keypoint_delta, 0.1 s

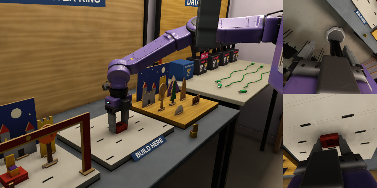R -71 421 829, 0 100 0, -64 0 -77, 55. L 112 42 436, 0 100 0, 19 0 98, 94. Base. Camera 1283, 1 33 94, 100 -4 0

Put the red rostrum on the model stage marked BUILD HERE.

R501504501496500495503500504 L499500501500501500500500500 B500500500
